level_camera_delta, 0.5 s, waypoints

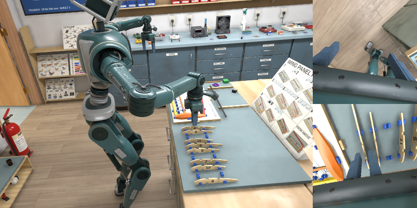R 139 573 832, 0 100 0, 4 0 -100, 17. L -83 444 1608, 0 100 1, 59 1 -81, 110. Base. Camera 637, -3 49 87, 100 6 0

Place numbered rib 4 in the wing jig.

R502524501 B500500500
